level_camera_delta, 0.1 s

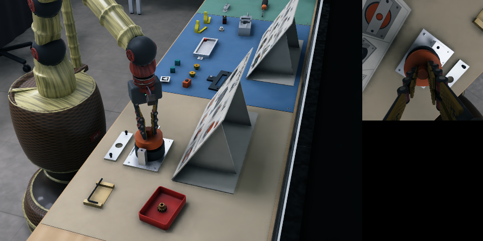R -119 832 1064, 0 100 1, -94 0 -34, 22. Base. Camera 933, -1 60 80, 100 2 0

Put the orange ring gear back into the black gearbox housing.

R499502501497500497493 B500500500
